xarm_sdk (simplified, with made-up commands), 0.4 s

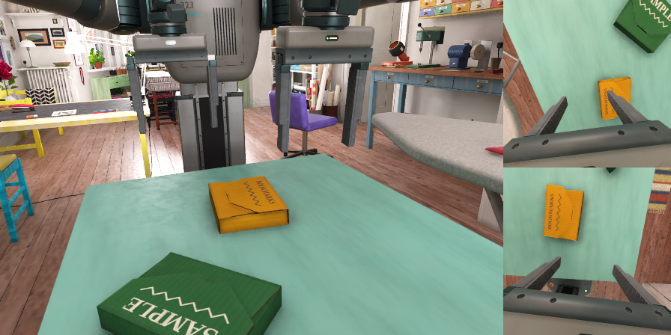R 483 -102 143, 1 0 -100, 5 -100 0, 128. L 678 111 139, -8 -2 -100, 4 -100 2, 98. Base. Camera 1181 -84 280, -93 17 -33, 19 98 -4
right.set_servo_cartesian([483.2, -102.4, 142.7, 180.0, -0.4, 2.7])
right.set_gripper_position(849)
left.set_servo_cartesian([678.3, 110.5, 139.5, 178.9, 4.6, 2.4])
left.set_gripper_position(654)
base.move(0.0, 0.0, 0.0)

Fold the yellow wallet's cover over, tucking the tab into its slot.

right.set_servo_cartesian([483.4, -103.3, 142.3, 180.0, -0.4, 2.7])
left.set_servo_cartesian([668.0, 17.0, 105.0, 183.0, 2.1, 2.6])
left.set_gripper_position(266)
